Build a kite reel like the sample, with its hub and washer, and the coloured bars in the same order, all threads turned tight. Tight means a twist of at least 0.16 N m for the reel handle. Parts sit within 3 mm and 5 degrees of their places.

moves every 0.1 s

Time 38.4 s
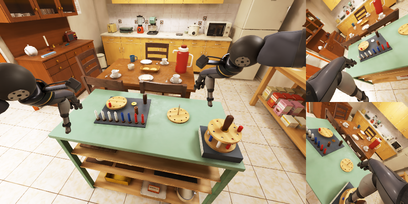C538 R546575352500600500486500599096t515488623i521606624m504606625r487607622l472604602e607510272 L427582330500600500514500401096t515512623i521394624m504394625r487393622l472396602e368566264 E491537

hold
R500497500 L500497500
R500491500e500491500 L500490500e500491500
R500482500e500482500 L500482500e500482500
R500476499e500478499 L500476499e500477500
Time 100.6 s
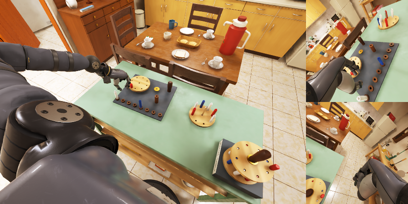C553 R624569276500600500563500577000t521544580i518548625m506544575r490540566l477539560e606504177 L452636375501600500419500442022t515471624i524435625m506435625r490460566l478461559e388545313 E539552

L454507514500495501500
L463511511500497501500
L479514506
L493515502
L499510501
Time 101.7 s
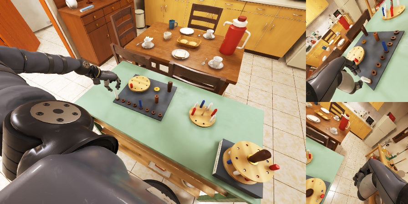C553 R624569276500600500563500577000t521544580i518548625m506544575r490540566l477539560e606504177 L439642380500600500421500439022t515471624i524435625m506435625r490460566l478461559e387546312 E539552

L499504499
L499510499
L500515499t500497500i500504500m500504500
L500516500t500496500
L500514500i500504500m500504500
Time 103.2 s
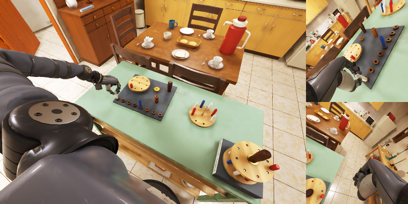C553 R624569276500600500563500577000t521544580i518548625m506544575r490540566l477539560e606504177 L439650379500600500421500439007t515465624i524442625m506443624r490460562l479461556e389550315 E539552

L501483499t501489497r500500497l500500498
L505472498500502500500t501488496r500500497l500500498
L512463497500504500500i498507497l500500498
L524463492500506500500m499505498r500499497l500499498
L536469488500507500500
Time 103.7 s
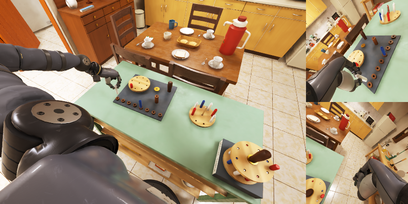C553 R624569276500600500563500577000t521544580i518548625m506544575r490540566l477539560e606504177 L444635377500600500418500443007t515465624i524443625m506443625r490460558l479460553e386544311 E539552

L544479486500507500500t501487496m499506498l500499498
L547488485499507500500i499508498r499499499l500499499
L549494484499506499500l500499499
L550498483500505499500t502487495i498509497r500498499
L549500483500505499500
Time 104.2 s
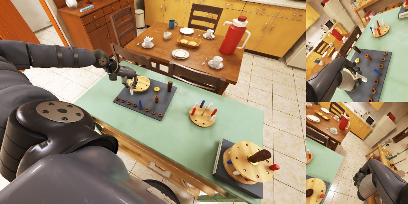C553 R624569276500600500563500577000t521544580i518548625m506544575r490540566l477539560e606504177 L470629368500600500411500454006t515464624i524442626m506444625r490459556l478459551e390547316 E539552

L549499484500505499500t501489496m500504498
L550499483500505500500
L550500483500506500500
L550500484500506500500t502487496m500504498r499499500
L549500484500505500500e528525522
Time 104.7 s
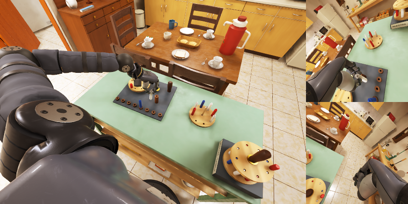C553 R624569276500600500563500577000t521544580i518548625m506544575r490540566l477539560e606504177 L497629359500600500407500463006t515464623i524443626m506444625r490457556l478459551e400562327 E539552

L549500483500505500500
L549500483500505500500
L549500483500505499500
L549499484501505499500
L549500483501506500500
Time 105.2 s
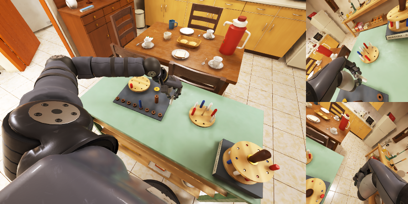C553 R624569276500600500563500577000t521544580i518548625m506544575r490540566l477539560e606504177 L524628350500600500404500472006t515464624i524443626m506444625r490457556l478459551e421575338 E539552

L549502483500506500500
L549505483500506500500e547515510
L548509484500506500500e547513507
L545516485500507499500e544515502
L540525486500507500500
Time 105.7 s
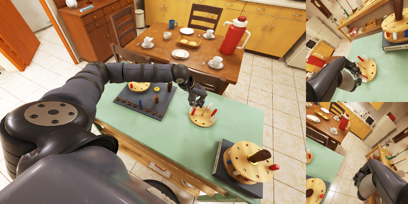C553 R624569276500600500563500577000t521544580i518548625m506544575r490540566l477539560e606504177 L550633341500600500401500484006t515464624i524443626m506444625r490457556l478459551e446584342 E539552

L528533490500506500500t501488496
L516535494500505499500
L506529497501503499500
L500520499
L499509501
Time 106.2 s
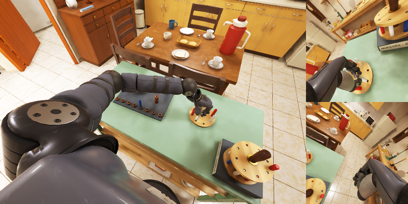C553 R624569276500600500563500577000t521544580i518548625m506544575r490540566l477539560e606504177 L559649337500600500400500492006t515464624i524443626m506444625r490457556l478459551e455592339 E539552

hold
hold
hold
hold
hold
L499501500499500497500
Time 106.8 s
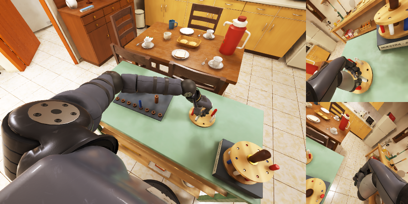C553 R624569276500600500563500577000t521544580i518548625m506544575r490540566l477539560e606504177 L559649338500600500400500492006t515464624i524443626m506444625r490457556l478459551e455592339 E539552

L498503500498500495500
L498505501498500496500
L499506500
L500507500
L501506500
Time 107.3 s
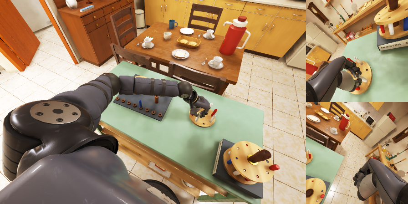C553 R624569276500600500563500577000t521544580i518548625m506544575r490540566l477539560e606504177 L559652338505600498400505492006t515464624i524443626m506444625r490457556l478459551e453594338 E539552

hold
hold
L499500499
hold
Lt501491497i498507497m500503498
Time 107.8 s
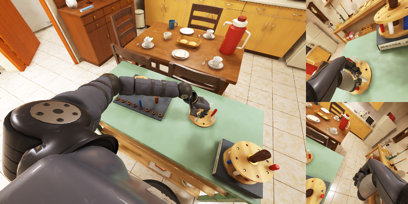C553 R624569276500600500563500577000t521544580i518548625m506544575r490540566l477539560e606504177 L559653338505600498400505492006t515464624i524443625m506444625r490457556l478459551e453594337 E539552

Lt500497499i499502499m500501499
L500499500t500501500i500499500m500499500
L500498500t500502500i500498500m500498500
L500496500t500503500i500497500m500497500
L500490500t500504500i500496500m500496500
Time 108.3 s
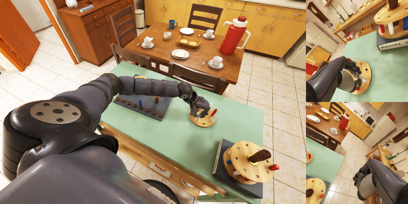C553 R624569276500600500563500577000t521544580i518548625m506544575r490540566l477539560e606504177 L558652338505600498400505492011t514467624i524440626m505442624r490457556l478459551e453594338 E539552

L499482501t500505501i500494500m500493501r500502503l500501501
L492473502500499500500r500501503l501502505
L483468505500497501500i500498500m501496501r500502507l500501504
L468472509500496501500t501501500r500500504l500501503e470480506
L455480512500495501500r500500504l500500502
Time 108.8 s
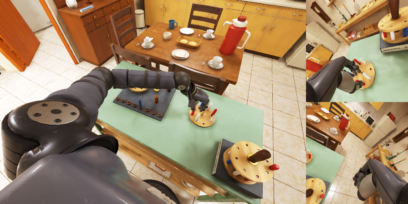C553 R624569276499600500563500577000t521544580i518548625m506544575r490540566l477539560e606504177 L551638340504600498401504488022t514472625i524435626m506435625r490459562l478460555e444587341 E539552

L448489514500494501500r500500502
L447495514500494501500r500500502l501500502
L448498514500495501500r500500502
L448500514500496501500r500500502l501500502
L448500515500495501500r500501501
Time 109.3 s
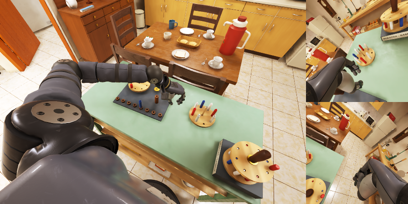C553 R624569276500600500563500577000t521544580i518548625m506544575r490540566l477539560e606504177 L522635348503600499402503478022t515472624i524435626m506435626r490459565l479460558e418576336 E539552

L448500515500495501500r500501501
L448500514500496502500l500500501
L447501514500495502500
L447502515500494501500
L449504514500494501500
